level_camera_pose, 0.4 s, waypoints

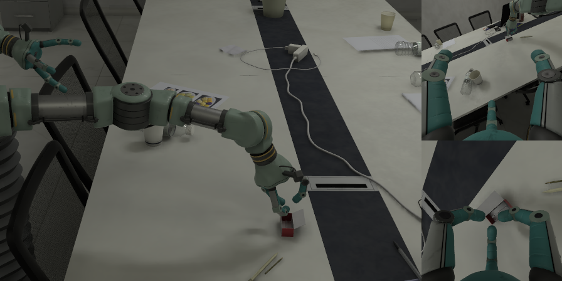R 206 818 1196, 44 90 2, -88 43 -19, 26, tips 0 -21 133, 18 10 132, -18 11 133. L -404 609 1560, 93 27 -26, -19 -26 -95, 142, tips 0 82 147, 71 -41 147, -71 -41 147. Camera 890, 1 47 88, 100 -2 0
R552705549544590502412543481026t500500500i500500500m500500500 L399652640593527474481474405142t500500500i500500500m500500500

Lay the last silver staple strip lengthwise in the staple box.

R546689548553585505417553481026
